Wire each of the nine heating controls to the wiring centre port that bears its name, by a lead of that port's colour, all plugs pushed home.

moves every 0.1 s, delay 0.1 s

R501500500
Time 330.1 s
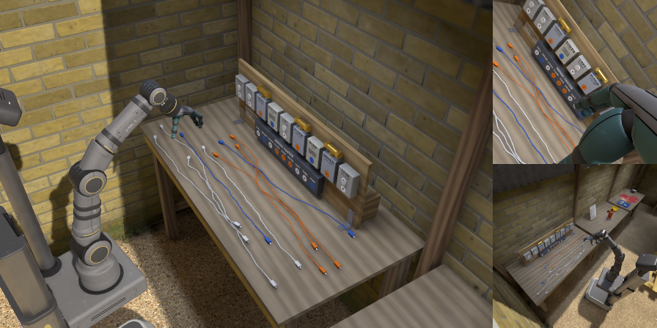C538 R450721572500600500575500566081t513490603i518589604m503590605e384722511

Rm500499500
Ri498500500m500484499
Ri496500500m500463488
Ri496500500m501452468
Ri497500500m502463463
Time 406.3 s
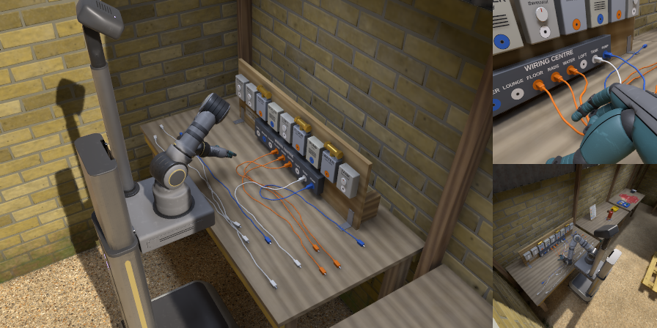C538 R473805649535561571589501455033t512507605i513571605m505536563e470717598

R443504507502479500500
R446509507502479500500
R449514506502479500500
R454521505502480499500
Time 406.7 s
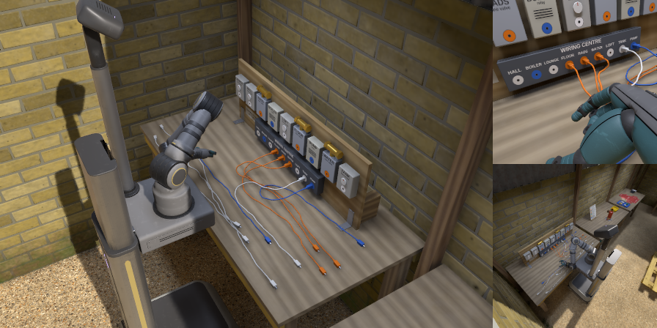C538 R454807652517559579598501478033t512507605i513571605m505536563e465720604

R460525504501481499500
R469525504501484500500
R478522502501488500500
R488513501
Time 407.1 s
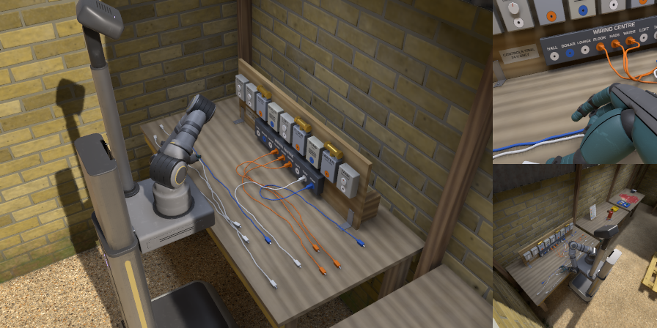C538 R436817654497558582600500504033t512507605i513571605m505536563e457730614

R496506500500497500500
hold
hold
R501499499
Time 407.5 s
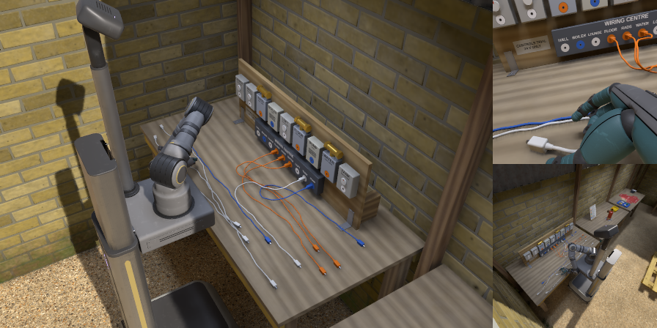C538 R434820654493557582600500508033t512507605i513571605m505536563e456731615

R501499500t500503500i500497500
R500500507500501500500t500505500i500495500
R500502514
R500505520500502500500t500504500i500495500
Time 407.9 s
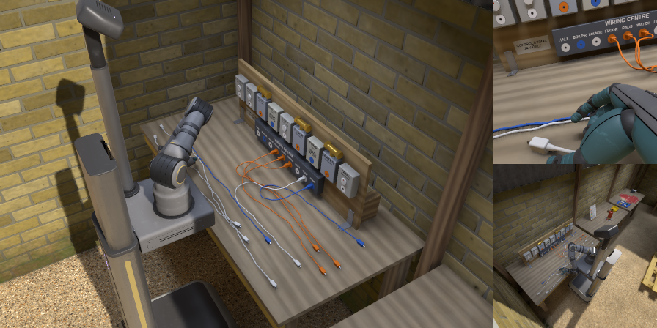C538 R434820657494557582600500508028t513511605i513567605m505536563e456732615

R500507521t500504500i500495500
R500510518500502500500t500504500i500495500
R500511513t500504500i500495500
R500511507t500504500i500495500
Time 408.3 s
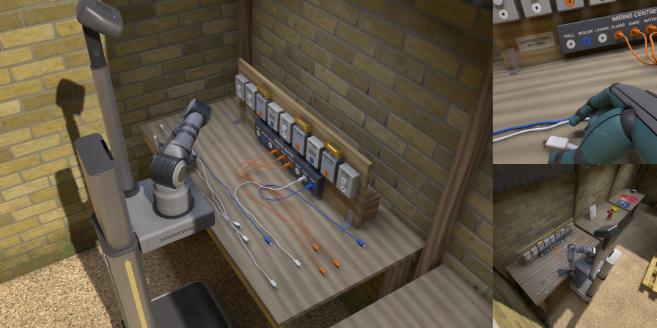C538 R433823663496558582600500505022t513515605i513562605m505536563e455734616

R500508503t500504500i500495500
Rt500505500i500495500
Rt500505500i500495500
Rt500505500i500495500
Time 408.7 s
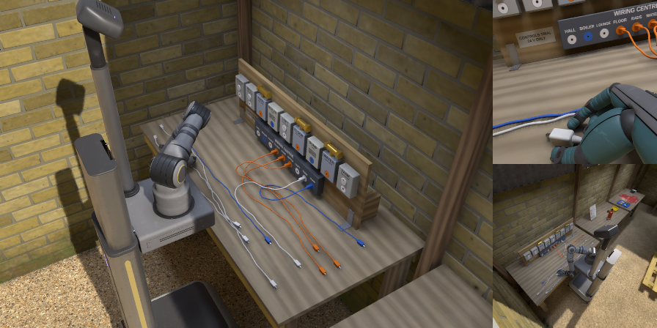C538 R433826665496557582600500505013t513520605i513556606m505536563e454737617

Rt500505500i500494500
Rt500505500i500494500
Rt500505500i500494500
R501497499t500505500i501494500
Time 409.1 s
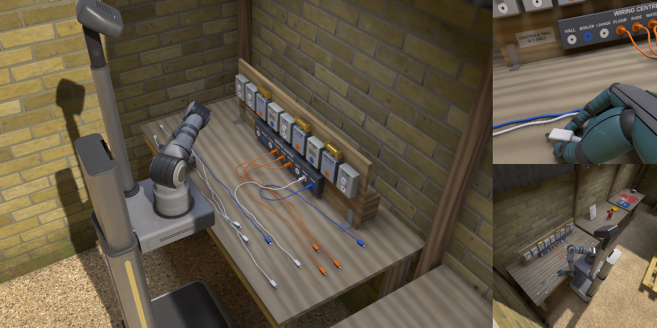C538 R433826665496558582600500505005t513525605i513550606m505536563e454737617

R501493499t500502499i501497499
R501486500t500506498i501493497m500500499
R501480500t501510497i502490496m500500497
R501477500t501512496i502489496
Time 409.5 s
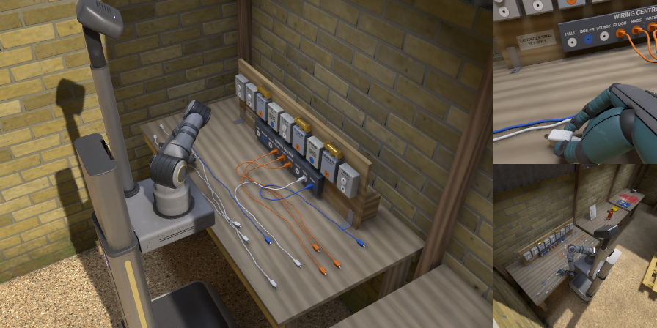C538 R433821665496558582600500505004t513526605i514548605m505536562e454734616

R501477499e507483492
R500484500i501489496m500500497
R501492500t501511497
hold
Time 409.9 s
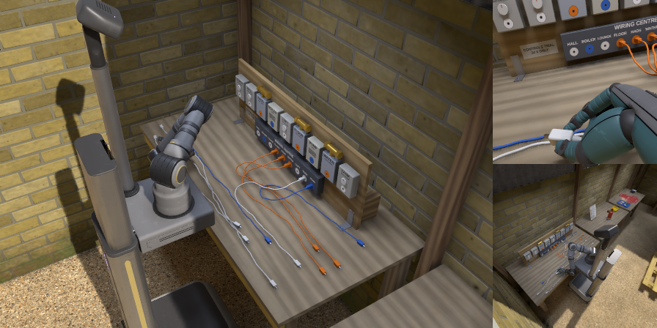C538 R433815665496558582600500505003t513527604i514548605m505537558e456729614

Rm500500497
hold
B500501500
Rm500500498 B500509500
